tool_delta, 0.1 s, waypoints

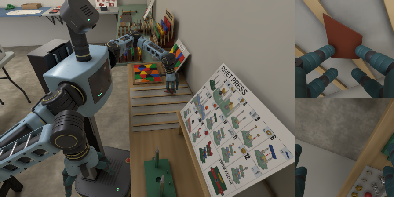R -182 518 254, -1 100 0, 87 0 50, 112, tips 19 -66 131, 19 66 131, -19 66 131, -19 -66 131. L 176 695 951, 22 97 -11, 45 0 89, 27, tips 19 22 131, 19 -21 131, -19 -18 130, -19 18 130. Base. Camera 747, 0 63 78, 100 0 0

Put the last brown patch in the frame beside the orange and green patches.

R500500500500500499500r500500500 L590501478525501598485t500497500i500505499m500500500r500500500 B500500500
